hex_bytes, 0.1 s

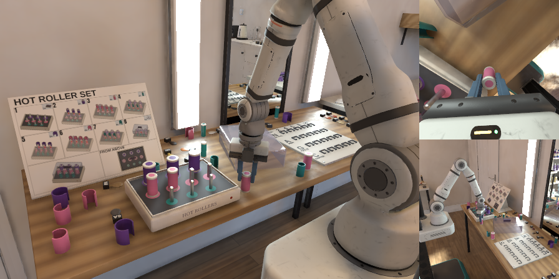R 128 485 790, 0 100 1, 98 1 -22, 28. Base. Camera 533, 1 41 91, 100 -3 0

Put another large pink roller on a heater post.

8037FD7C58008007E4D4F800800800
